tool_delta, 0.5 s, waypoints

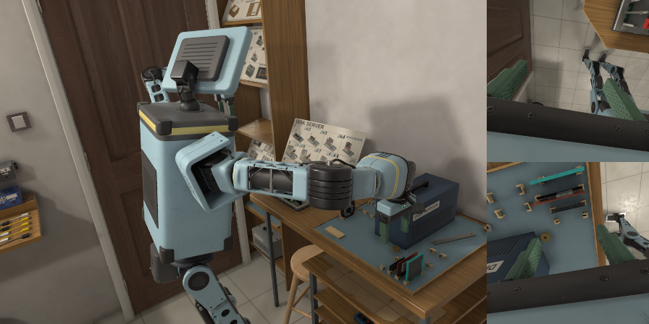R 379 663 907, 0 100 1, -86 0 -51, 80. L -129 443 1648, 0 100 0, 43 0 -90, 110. Base. Camera 791, -4 39 92, 99 12 0

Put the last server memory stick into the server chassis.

R520503541500500500500 L500500500 B500500500
